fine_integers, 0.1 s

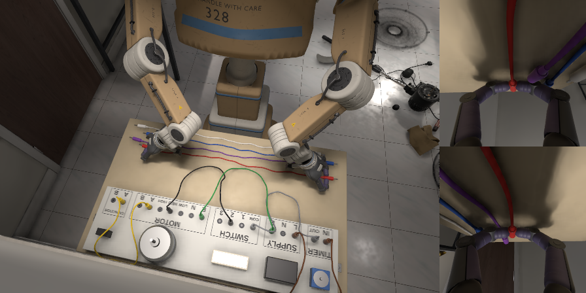R 380 -288 1, -10 -61 -79, 98 -18 1, 7, tips 0 -13 129, 0 11 131. L 382 359 1, -2 62 -78, -100 -3 -1, 7, tips 0 12 129, 0 -11 130. Base. Camera 764 99 890, -44 -12 -89, -20 98 -4
37977,-28757,120,20178,16845,-6877,721,0,-1263,12902,0,1117,13054,38188,35870,88,-18673,18039,6464,723,0,1242,12894,0,-1140,13004,0,0,0

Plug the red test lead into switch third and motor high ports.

37975,-28826,14,20179,16835,-6880,0,0,502,11693,0,-1693,10828,38177,35859,-21,-18683,18044,6463,0,0,-429,11714,0,1630,10899,-4,-11,-1
